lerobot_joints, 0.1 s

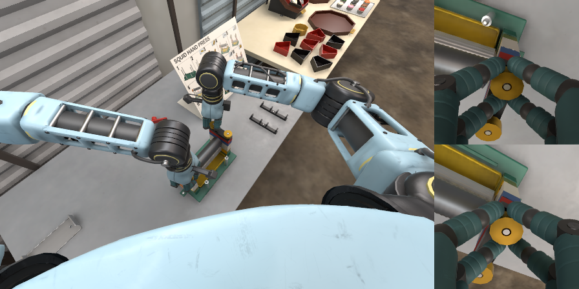R joints 66 28 -75 97 70 -96 89, 456 -73 182, 0 0 -100, 92 -38 0, 1, tips 19 -9 131, 19 8 130, -19 9 130, -19 -9 130. L joints 94 25 -109 131 -99 74 -106, 279 40 182, 1 0 -100, -85 53 -1, 1, tips 19 8 130, 19 -9 130, -19 -8 130, -19 8 130. Torso joints 842. Base. Camera 117 -14 673, 46 -10 -88, -21 -98 0
{"right_j1.pos": 66.2, "right_j2.pos": 27.6, "right_j3.pos": -75.3, "right_j4.pos": 97.5, "right_j5.pos": 69.6, "right_j6.pos": -95.8, "right_j7.pos": 88.6, "right_grip.pos": 1, "right_thumb_x.pos": 18.8, "right_thumb_y.pos": -9.5, "right_thumb_z.pos": 130.7, "right_index_x.pos": 18.6, "right_index_y.pos": 8.2, "right_index_z.pos": 129.9, "right_middle_x.pos": -18.6, "right_middle_y.pos": 8.9, "right_middle_z.pos": 130.5, "right_ring_x.pos": -18.6, "right_ring_y.pos": -8.5, "right_ring_z.pos": 130.4, "left_j1.pos": 94.0, "left_j2.pos": 25.3, "left_j3.pos": -109.3, "left_j4.pos": 130.9, "left_j5.pos": -99.5, "left_j6.pos": 74.4, "left_j7.pos": -105.6, "left_grip.pos": 1, "left_thumb_x.pos": 19.3, "left_thumb_y.pos": 8.1, "left_thumb_z.pos": 130.0, "left_index_x.pos": 18.6, "left_index_y.pos": -9.0, "left_index_z.pos": 130.4, "left_middle_x.pos": -18.6, "left_middle_y.pos": -8.0, "left_middle_z.pos": 130.3, "left_ring_x.pos": -18.6, "left_ring_y.pos": 8.2, "left_ring_z.pos": 130.3, "t1.pos": 842.4, "forward.pos": 0.0, "left.pos": 0.0, "turn_left.pos": 0.0}

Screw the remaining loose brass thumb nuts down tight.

{"right_j1.pos": 63.6, "right_j2.pos": 27.1, "right_j3.pos": -72.1, "right_j4.pos": 97.8, "right_j5.pos": 67.1, "right_j6.pos": -97.9, "right_j7.pos": 124.4, "right_grip.pos": 1, "right_thumb_x.pos": 18.8, "right_thumb_y.pos": -9.2, "right_thumb_z.pos": 130.6, "right_index_x.pos": 18.6, "right_index_y.pos": 7.9, "right_index_z.pos": 130.0, "right_middle_x.pos": -18.6, "right_middle_y.pos": 8.5, "right_middle_z.pos": 130.4, "right_ring_x.pos": -18.6, "right_ring_y.pos": -8.0, "right_ring_z.pos": 130.7, "left_j1.pos": 95.7, "left_j2.pos": 24.7, "left_j3.pos": -110.5, "left_j4.pos": 130.9, "left_j5.pos": -98.6, "left_j6.pos": 73.3, "left_j7.pos": -139.1, "left_grip.pos": 3, "left_thumb_x.pos": 18.3, "left_thumb_y.pos": 12.1, "left_thumb_z.pos": 131.0, "left_index_x.pos": 18.6, "left_index_y.pos": -11.0, "left_index_z.pos": 130.4, "left_middle_x.pos": -18.6, "left_middle_y.pos": -11.0, "left_middle_z.pos": 130.8, "left_ring_x.pos": -18.6, "left_ring_y.pos": 11.3, "left_ring_z.pos": 130.8, "t1.pos": 841.8, "forward.pos": 0.0, "left.pos": 0.0, "turn_left.pos": 0.0}
